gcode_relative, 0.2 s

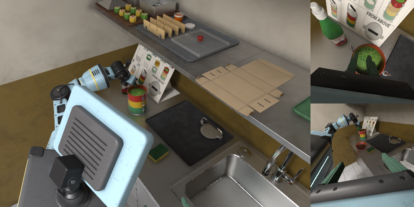R 360 -64 319, 2 95 -32, 100 -1 3, 110. L 379 773 189, 38 45 -81, 70 -71 -6, 25. Base. Camera 249 -407 1037, 17 74 -65, 98 -22 0

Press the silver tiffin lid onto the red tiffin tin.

T2 G91 G1 X25.6 Y-21.7 Z4.0 A2.8 B1.9 C-6.1 S41.4
